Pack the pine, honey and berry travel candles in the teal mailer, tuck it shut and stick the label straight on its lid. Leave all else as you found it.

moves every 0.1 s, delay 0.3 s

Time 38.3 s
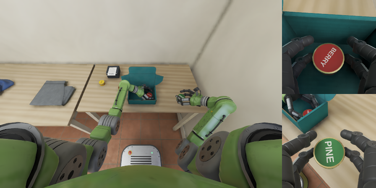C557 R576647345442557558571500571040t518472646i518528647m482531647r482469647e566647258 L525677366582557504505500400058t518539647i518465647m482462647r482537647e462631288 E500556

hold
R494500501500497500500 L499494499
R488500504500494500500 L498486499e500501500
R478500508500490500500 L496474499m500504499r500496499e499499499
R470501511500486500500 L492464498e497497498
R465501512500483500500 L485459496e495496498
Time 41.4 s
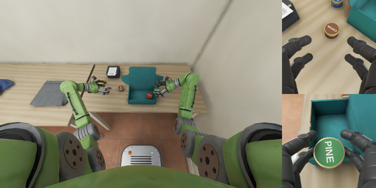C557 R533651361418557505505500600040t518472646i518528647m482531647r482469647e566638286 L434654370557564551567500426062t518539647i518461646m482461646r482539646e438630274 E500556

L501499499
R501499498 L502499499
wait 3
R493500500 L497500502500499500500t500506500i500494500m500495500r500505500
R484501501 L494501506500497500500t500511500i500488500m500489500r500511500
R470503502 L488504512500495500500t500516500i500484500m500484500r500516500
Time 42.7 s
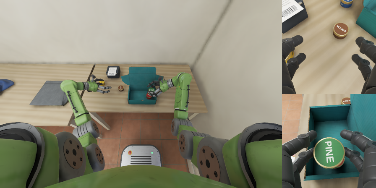C557 R522652361418557504505500600040t518472646i518528647m482531647r482469647e562639286 L430656375554564554571500430092t518554647i518447647m482447647r482554647e436629276 E500556

R458511504 L480507521500490501500
R465517504 L480507522500490501500
R475524504 L480507522500491501500
R483529504 L481507522500491501500
R490530503 L482507521499491501500
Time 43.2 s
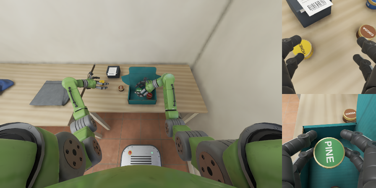C557 R498656364418558504505500600040t518472646i518528647m482531647r482469647e553639286 L419660387544566561582499442097t518557647i518444647m482444647r482556647e433627283 E500556

R494530502 L483506520499491502500
R498525500 L487504515500493502500
R500519499 L492502509501495501500
R501511499 L497500503
R501505498
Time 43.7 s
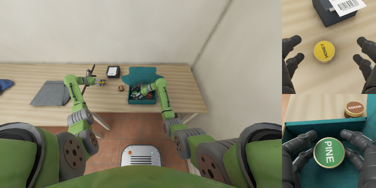C557 R489671366418557504505500600040t518472646i518528647m482531647r482469647e550639286 L409664398534567566589499455097t518557647i518444647m482444647r482556647e428623291 E500556

R501501499 L501499499
hold
hold
Rm500461484
Rt500489500i500506500m500484496r500516496
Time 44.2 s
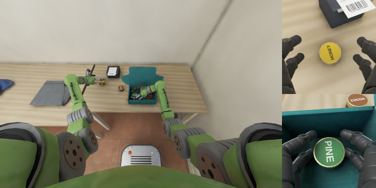C557 R488677366418557505505500600040t518472646i518528647m482531647r482469647e550639286 L406665401531567568591500459097t518557647i518444647m482444647r482556647e427622292 E500556

Rm500507501r500493501
Ri500506500m500508501r500492501
Ri500506500m500508501r500492501
Ri500506500m500507500r500494500
Rm500503499r500497499
Rm500500499r500500499
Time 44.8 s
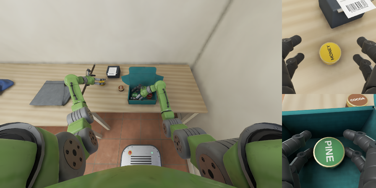C557 R488677366418557505505500600056t518462646i518534647m482536648r482463648e550639286 L406665401531567568591500459097t518557647i518444647m482444647r482556647e427622292 E500556

hold
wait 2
R501493499 L504513504t500492500i500505500m500505500r500495500
R502486499 L507526509t500487500i500511500m500511500r500489500
R504475498 L508529510t500488500i500512500m500512500r500488500
R507466497 L506522508i500512500m500512500r500488500
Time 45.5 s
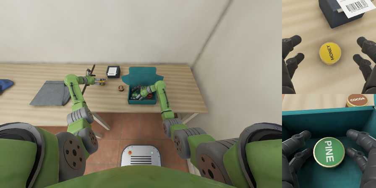C557 R488677366418557505505500600062t518461646i518539647m482540647r482460647e550639286 L406666401530567568591500459097t518556647i518444647m482444647r482556647e427622292 E500556

R514459495 L504513504t500497500i500512500m500512500r500488500
R523460493 L503506501t500497500i500512500m500512500r500488500
R535467492 Lt500495500i500512500m500512500r500488500
R544477492 Lt500492500i500505500m500505500r500495500
R550485492 Lt500488500i500505500m500505500r500495500
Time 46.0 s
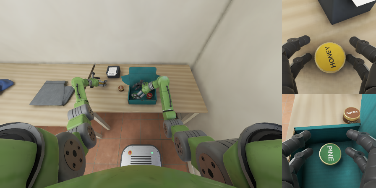C557 R492661364418557505506499600062t518461646i518539647m482540647r482460647e551639285 L409677405531567568591500459066t518543647i518461647m482461647r482539647e427621296 E500556

R554489492 L501499499t500499499m500503499r500497499
R553491492 Lt500498499i500509498m500510498r500490498
R549492493 Lt500495498i500515496m500517496r500483496
R538494494 Lt500489498i500518494m500522494r500478494
R526496495e510499504 Li500513496
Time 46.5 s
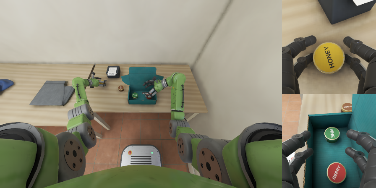C557 R516652361418557505506499600062t518461646i518539647m482540647r482460647e558639284 L409678406531567568591500459047t518534646i518470647m482467647r482533647e427621297 E500556

R513498497e505500504 Lt500496499i500506498
Re502500503 Lt500501500i500500501m500519495r500481495
R501499500 Lt500504502i500483505m500504500r500496500
Lm500505500r500495500
Lm500506500r500494500
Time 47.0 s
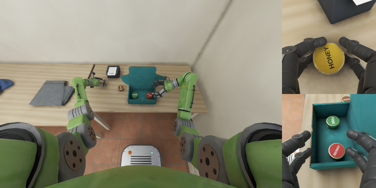C557 R530649359418557505506500600062t518461646i518539647m482540647r482460647e564638285 L409677406531567568591500459020t518524644i518489641m482468646r482532646e427621297 E500556

R501499499t500503500i500497500m500497500r500503500 L501498499i500495501m500507500r500493500
R504495501500500499500t500505500i500495500m500495500r500505500 L500492498m500508499r500492499
R507489505500501497500i500495500m500495500r500505500 L500485496m500509499r500491499
R512481509499501495500t500505500i500495500m500495500r500505500 L500474493m500510498r500490498
R516474513499502493500t500504500i500495500m500495500r500505500 L501467490500501500500m500511498r500489498
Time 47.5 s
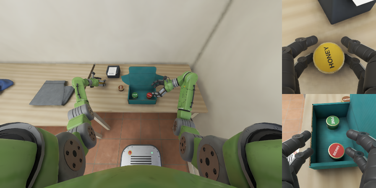C557 R530649360418557505505500600059t518462646i518538647m482538647r482462647e564637285 L409677406531567568591500459040t518528646i518472646m482467647r482532647e427621297 E500556

R517473514499502493500i500494499m500494499r500506499 L505469487500504500500
R516476512499502493500i500498500m500498500r500502500 L510477483500507500500m500512498r500488498
R514477512499501493500t500504499i500494499m500494499r500506499 L514483479499509500500m500513497r500487497
R515474513499502492500t500501500i500501500m500500501r500500501 L521486472500512500500m500514497r500486497
R516470514499502492500m500501500r500499500 L529488464500517499500
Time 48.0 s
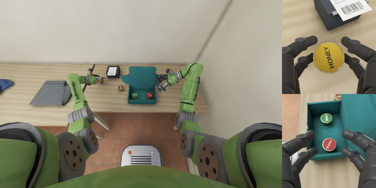C557 R536638366424565506508501600045t518469646i518530646m482531646r482469646e567631293 L410664401532567567590500456040t518528646i518472646m482468647r482532647e428622293 E500556

R516470515499503490500r500498500 L534490458500520499500m500515497r500485497e509511483
R514473516499503489500m500501500 L535489457500520500500m500516496
R509484516499504487500 L536491459500520500500r500484496
R503496515498505485500 L538491462499521499500m500517496r500483496
R498504514498505483500e486487512 L541492468499521499500m500518496r500482496e504500497
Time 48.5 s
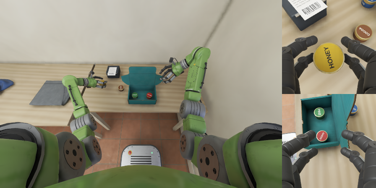C557 R544626374435576506512502599044t518470646i518530646m482530647r482470647e569613301 L423658385548567557576501435040t518528646i518472646m482468647r482532647e432626285 E500556

R495508513498504484500 L545493474499521499500e511499497
R495508509499503487500 L550494480500521499500m500519495r500481495
R497506505500503491500 L554494485500521499500r500480495
R499502501 L555494488500521500500m500520495
L555493489500520500500r500479494
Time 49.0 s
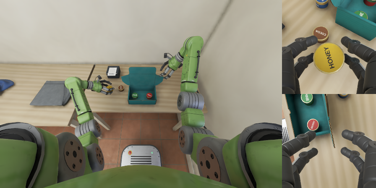C557 R545627382458590507519501598044t518470646i518530646m482530647r482470646e564603307 L445655368564567537549500413040t518528646i518472646m482468647r482532647e439629278 E500556

L554494490499519499500m500521494r500478494
L549494490499518499500m500522494
R500499499 L538496492500514499500r500477494
L525496495500509500500m500523493
L512498497500505500500m500524493r500476493
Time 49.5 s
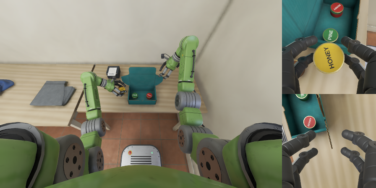C557 R545628383463593508521500598044t518470646i518530646m482530647r482470646e561603308 L472653362573567512517500401040t518528646i518472646m482468647r482531647e446627281 E500556

L504498498
Lm500525493r500475493
hold
Lm500526492r500474492
Lr500473492
Lm500527492
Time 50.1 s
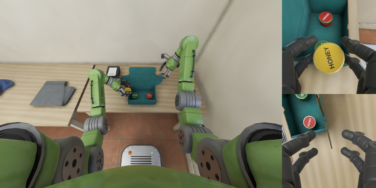C557 R545628383463593508521500598044t518470646i518530646m482530647r482470646e561603308 L481651360574567504505500400040t518528646i518472646m482469647r482531647e449625283 E500556

L499500499r500472491
Lm500528491
Lr500471491
Lm500529491
Lr500470490
L504499499m500530490
L511501500r500469490
L524504502m500531489
L538507504r500468489
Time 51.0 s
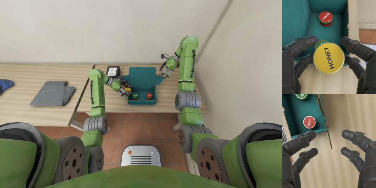C557 R545628383463593508521500598044t518470646i518530646m482530647r482470646e561603308 L481652360574567504505500400040t518528646i518472646m482469647r482531647e449625283 E500556

L545511505m500532489
L545515506
L539520506m500533489r500467488
L529527505r500466488
Re500495500 L519531504m500534488e506511503
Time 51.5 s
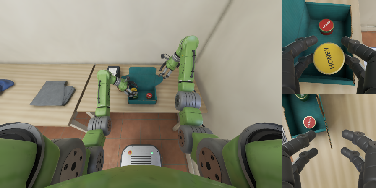C557 R545628383463593508521500598044t518470646i518530646m482530647r482470646e561603308 L495655362574567503505500400040t518528646i518472646m482469647r482531647e454627284 E500556

L511533503r500465487
L506530501
L503525500m500535487
L501518499m500536487r500464486
L500509499
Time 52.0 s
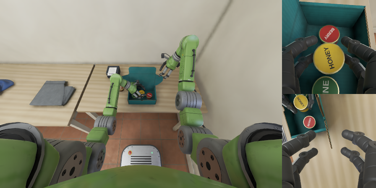C557 R545628383463593508521500598044t518470646i518530646m482530647r482470646e561602308 L509668365574567503505499400040t518528646i518472646m482469647r482531647e458630286 E500556

L499504499r500463486
Lm500537486
Lr500462485
Lm500538486
hold
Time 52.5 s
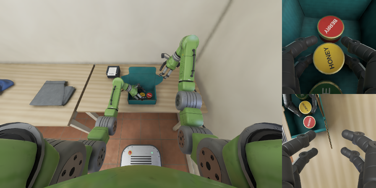C557 R545628383463593508521500598044t518470646i518530646m482530647r482470646e561602308 L510677366574567504505500400040t518528646i518472646m482469647r482531647e459632286 E500556

Lt500511501i500493501m500493501r500507501
Lm500492501r500508501
Lt500509500i500493500m500492501r500508501
Li500494499m500493500r500507500
Li500495499m500494499r500506499
hold
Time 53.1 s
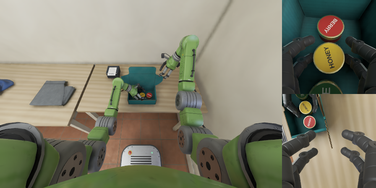C557 R545628383463593508521500598044t518470646i518530646m482530647r482470646e561602308 L510677366574567504505500400055t518537647i518467647m482465648r482536648e459632286 E500556

Li500498500m500497499r500502499
Lm500499499r500498500
Lm500501499
Lm500502500r500497500
Lm500502501r500496500
hold
Lr500499500
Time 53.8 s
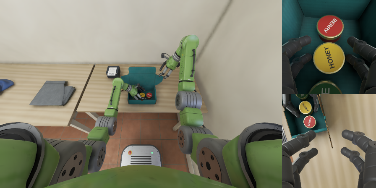C557 R545628383463593508521500598044t518470646i518530646m482530647r482470646e561602308 L510677366574567504505500400062t518539647i518461646m482459646r482541647e459632286 E500556

L500496499m500501500
L500491498m500502500r500501500
L498480498m500501500
L495468498r500501500
L488459497m500499500
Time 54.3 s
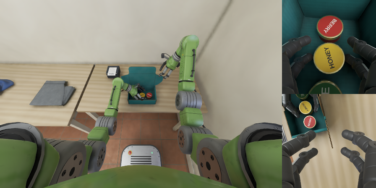C557 R545628383463593508521500598044t518470646i518530646m482530647r482470646e561602308 L510676366574567504505500400062t518539647i518461646m482461647r482538647e459632286 E500556

L480457494
L471461491
L461469490
L455474491499500501500
L454474495499499504500
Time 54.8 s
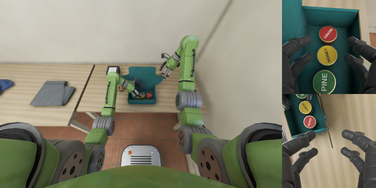C557 R545628383463593508521500598044t518470646i518530646m482530647r482470646e561602308 L504659364574567504506500400062t518539647i518461646m482461647r482539647e457629285 E500556

L460469503499498508500
L467462511498496513500
L473457519497495517500
L476457524497494519500
L480465528498494518500
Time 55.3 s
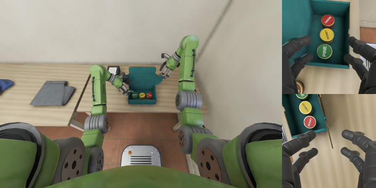C557 R545628383463593508521500598044t518470646i518530646m482530647r482470646e561602308 L483644363569573506508500400062t518539647i518461646m482461647r482539647e451622285 E500556

L483477533499495516500
Re500501502 L487488532499496513500e504471530
L492496526499497510500
L496500516500498506500
hold
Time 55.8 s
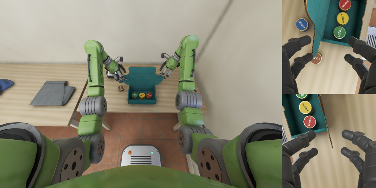C557 R545628383463593508521500598044t518470646i518530646m482530647r482470646e561602308 L471628377544590507518499402062t518539647i518461646m482461647r482539647e450603300 E500556

L500500500
hold
hold
R497506500t500505500i500496500m500495500r500505500 L503507499t500495500i500505500m500505500r500495500
R494514501e497506501 L506514500500499500500
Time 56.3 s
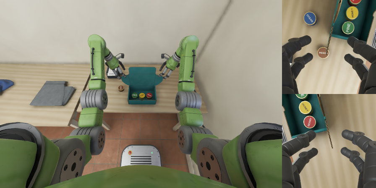C557 R545628383463593508521500598044t518470646i518530646m482530647r482470646e561602308 L469628383537593507520500402062t518539647i518461646m482461647r482539647e451598306 E500556

R491522501i500496500m500495500r500505500e495507498 L508522501t500495500i500505500m500505500r500495500
R490524501t500504500i500496500m500495500r500505500 L509524501t500495500i500505500m500505500r500495500
R492517501t500504500i500496500m500495500r500505500 L507519500t500495500i500505500m500505500r500495500
R495508500t500504500i500496500m500495500r500505500 L504509500t500495500i500505500m500506500r500495500
R498502499t500504500i500496500m500495500r500505500 Lt500495500i500505500m500506500r500494500
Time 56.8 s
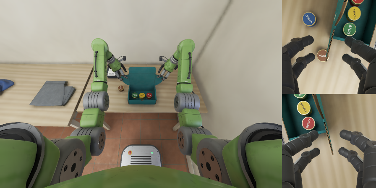C557 R542635384463593508521500598036t518475646i518526646m482525647r482475646e560604307 L471635384537593508521500402052t518534647i518466647m482465647r482534647e452601306 E500556

R500500498500499500500t500504500i500496500m500495500r500505500 Lt500495500i500505500m500506500r500494500
Rt500504500i500496500m500495500r500505500 Lt500495500i500505500m500506500r500494500
Rt500504500i500496500m500495500r500505500 Lt500495500i500505500m500506500r500494500
Rt500504500i500496500m500495500r500505500 Lt500495500i500505500m500506500r500494500
Rt500504500i500496500m500495500r500505500 Lt500495500i500505500m500506500r500494500
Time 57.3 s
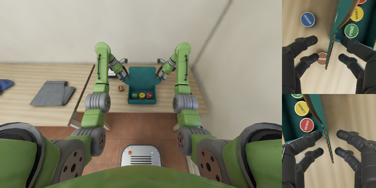C557 R540638384463593508520500598023t518481646i518521646m482518647r482482646e559607307 L473638384537593508521500402037t518526647i518473647m482474647r482526647e453604306 E500556

Rt500504500i500496500m500495500r500505500 Lt500495500i500505500m500506500r500494500
Rt500504500i500496500m500495500r500505500 L500499498t500495500i500505500m500506500r500494500
Rt500499500i500496500m500495500r500505500 Lt500495500i500505500m500506500r500494500
Rt500499500i500496500m500500499r500505500 Lt500495500i500505500m500506500r500494500
Ri500496500m500501499r500505500 Lt500495500i500505500m500506500r500494500
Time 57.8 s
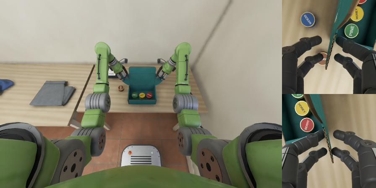C557 R540638384463593507520500598013t518487646i518515646m482512647r482488647e559607307 L473638384537593508521500402024t518519647i518479647m482482647r482518647e453604306 E500556

Ri500496500r500501500 Lt500495500i500505500m500506500r500494500
Ri500496500 Lt500501500i500505500m500504500r500494500
Ri500496500 Lt500501500i500505500m500501499r500494500
Ri500496500 Li500505500
R500499499500501500500t500504499i500495498m500494498r500507497 Li500505500r500499499
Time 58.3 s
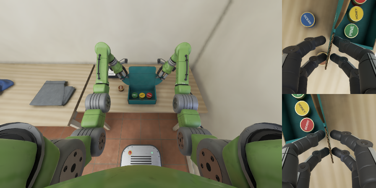C557 R540638384463593507520500598008t518486647i518510646m482512647r482494647e559607307 L473638384537593508521500402010t518512647i518487647m482489648r482510647e453604305 E500556

R499499497500504500500t500511495i500487493m500484493r500516492 L500499497500497500500i500505500
R499499496500508500500t500516492i500480488m500477488r500524487 L500499496500492500500t500493497i500507496m500511496r500489495
R499499493500514500500t500515493m500476488r500523487 L501499494500486500500t500487494i500515491m500520491r500480490
R498499492500520500500i500481489m500477488 L502499491500480500500t500482491i500520487m500527486r500474485
R497498490500524500500t500513494 L503499490500476500500t500484492i500519489r500476486
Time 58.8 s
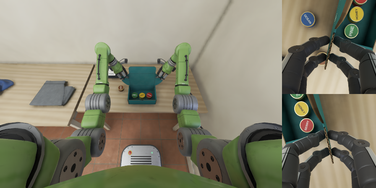C557 R540638384463593508522500597000t518489646i518504645m482511646r482495646e559607306 L473638384537593508522500403004t518513647i518494647m482489647r482506647e453604305 E500556

R496498490501526500500 L504499490501474500500t500485493m500527486
R495499490501526500500r500521488 L505499490501473500500m500526486r500477487
R493500491501527501500 L506500490501473499500
R492500491501527501500 L507500491501473499500e508513481
R491500490503527501500e494506491 L508500490502473499500e509515482
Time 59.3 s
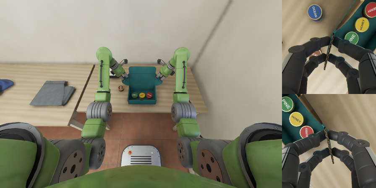C557 R539638381470593522558499581000t518490645i518504645m482510646r482497645e557613298 L474638381530593522559501419000t518510646i518496645m482490647r482503646e455610296 E500556

R490501489504526502500 L509501489504473498500
R490501488507526502500 L510502488506474498500
R489503486509525503500 L511503486509476497500
R489504485511524503500 L511504485511477497500
R489507483514521504500m500476487 L510507483514479496500
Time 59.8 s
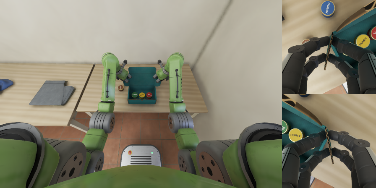C557 R537638376483591538589498545000t518491645i518505645m482510646r482497645e553618287 L476638376517591538590502456000t518509645i518496645m482490647r482503646e459616286 E500556

R490510482517518504500 L510510482517482495500t500489494i500520489r500477486
R491514480520514504500 L508514480520486495500
R492517479523510504500t500510495r500522487 L507517479522490496500t500490495m500526486
R494521479525506503500 L505521479524494497500
R496524480526503501500t500509495 L504524480525497498500
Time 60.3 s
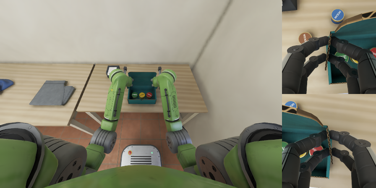C557 R534640370496581559599498510000t518492645i518506645m482510645r482497645e550629269 L479640371504581559599502490000t518507645i518494645m482490647r482503646e461627268 E500556

R497526482525501500500 L503526482524499500500
R498527484525500499500 L502527484523500501500m500527485r500476486
R499527487524499499500 L501527487522501501500
R499527489521499498500i500478487m500478488 L501527489520501501500
R499523492516499498500i500477487 L501523491516501501500
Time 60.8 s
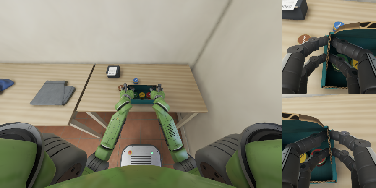C557 R533650361501545589600502497000t519493644i518506645m482509645r482496646e558640239 L481650362498547588600498503000t518507645i518494645m482491646r482504646e453638240 E500556

R498518494512498499500i500478488 L502518493511501501500
R497511496507498499500t500509496i500479489 L502512496505501501500
Lt500491496r500474484
Rr500525485 L502504498500501501500t500492496r500473483
Rt500508496
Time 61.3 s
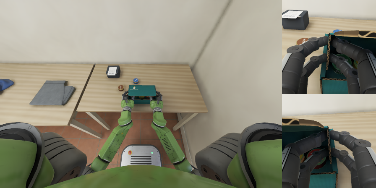C557 R533658357501518598600502499000t519493644i518506645m482508645r482495646e565643226 L481658357498520598600498502000t519507645i518494645m482492646r482505647e447642227 E500556

hold
Rt500506497i500482491m500482491r500520489 Lt500494497i500518492m500521489r500478487
Rt500502499i500493497m500493497r500508496 Lt500498499i500507497m500508496r500491496
Rt500499500i500500501m500501500r500499500 Lt500501500i500499500m500499500r500501500
Ri500501500 Lt500501500m500499500
Rt500498500i500501500m500501500r500498500 Lt500502500i500499500m500499500r500502500
Rt500497500i500501499m500501499r500498500 Lt500503500i500500499m500499499r500502499
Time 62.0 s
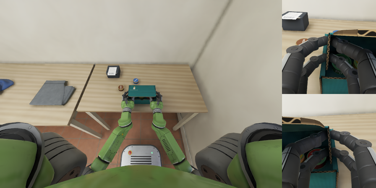C557 R532659357500515599600502499000t519493645i518508646m482510646r482495646e565643225 L481658357499517598600498501000t519507645i518492646m482490647r482505647e446642227 E500556

Rt500494500i500504499m500504499r500494500 Lt500506500i500497499m500495499r500506499
Rt500493501i500507499m500507499r500489500 Lt500508501i500493500m500492499r500512500
Ri500508500m500508500 Li500492501m500491500
Rt500496502i500505501m500508502 Lt500504502i500495501
Ri500502501m500507502 Lt500502501m500493501
